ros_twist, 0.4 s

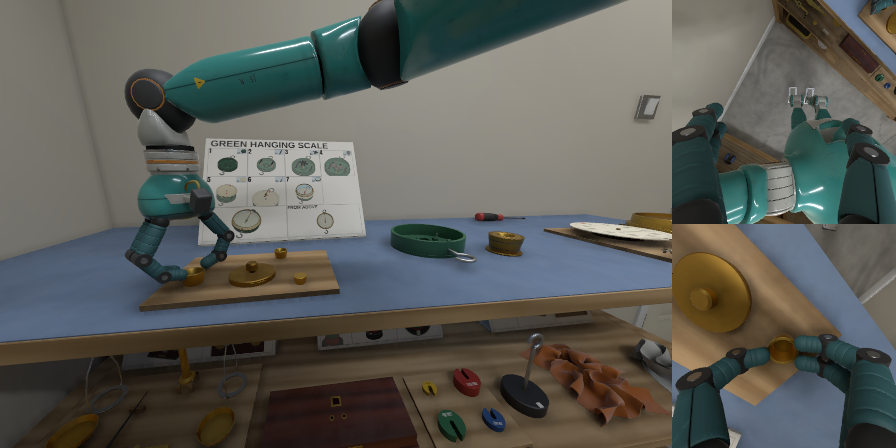R 551 -94 25, 0 -1 -100, -26 97 -1, 24, tips 0 -23 129, 12 18 131, -12 18 131. L 302 217 398, 0 0 -100, 0 -100 0, 126, tips 0 75 145, 12 -74 147, -12 -74 147. Base. Head -40 13. Camera 171 -60 174, 75 -63 -22, -64 -77 0

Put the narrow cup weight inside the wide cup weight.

right_twist: {linear: {x: 0.000, y: 0.000, z: 0.006}, angular: {x: 0.00, y: 0.00, z: 0.00}}
right_gripper: {position: 0.009}
right_thumb: {thumb_x: 0.000, thumb_y: 0.002, thumb_z: 0.000}
right_index: {index_x: 0.000, index_y: -0.004, index_z: -0.001}
right_middle: {middle_x: 0.000, middle_y: -0.003, middle_z: -0.002}
left_twist: {linear: {x: 0.000, y: 0.000, z: 0.000}, angular: {x: 0.00, y: 0.00, z: 0.00}}
left_gripper: {position: 0.126}
left_thumb: {thumb_x: 0.000, thumb_y: 0.000, thumb_z: 0.000}
left_index: {index_x: 0.000, index_y: 0.000, index_z: 0.000}
left_middle: {middle_x: 0.000, middle_y: 0.000, middle_z: 0.000}
cmd_vel: {linear: {x: 0.000, y: 0.000}, angular: {z: 0.000}}
head: {pan: 0.00, tilt: 0.00}
